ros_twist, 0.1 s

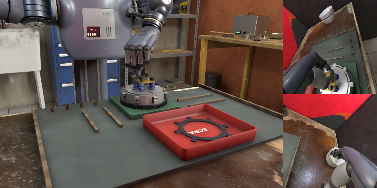R 461 -346 297, 0 0 -100, 92 -39 0, 96, tips 15 -12 123, 21 106 124, 4 106 125, -13 107 122, -28 104 102. L 432 25 107, 0 1 -100, -54 84 1, 0, tips 16 -37 124, 17 -57 125, 6 -45 63, -10 -42 56, -22 -41 51. Camera 1060 -232 268, -87 38 -31, 40 92 2

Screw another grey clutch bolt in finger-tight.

right_twist: {linear: {x: 0.000, y: 0.000, z: 0.000}, angular: {x: 0.00, y: 0.00, z: 0.00}}
right_gripper: {position: 0.096}
right_thumb: {thumb_x: 0.000, thumb_y: 0.000, thumb_z: 0.000}
right_index: {index_x: 0.000, index_y: 0.000, index_z: 0.000}
right_middle: {middle_x: 0.000, middle_y: 0.000, middle_z: 0.000}
right_ring: {ring_x: 0.000, ring_y: 0.000, ring_z: 0.000}
right_little: {little_x: 0.000, little_y: 0.000, little_z: 0.000}
left_twist: {linear: {x: 0.000, y: 0.000, z: 0.000}, angular: {x: 0.03, y: -0.01, z: -1.02}}
left_gripper: {position: 0.000}
left_thumb: {thumb_x: 0.000, thumb_y: 0.000, thumb_z: 0.000}
left_index: {index_x: 0.000, index_y: 0.000, index_z: 0.000}
left_middle: {middle_x: 0.000, middle_y: 0.000, middle_z: 0.000}
left_ring: {ring_x: 0.000, ring_y: 0.000, ring_z: 0.000}
left_little: {little_x: 0.000, little_y: 0.000, little_z: 0.000}
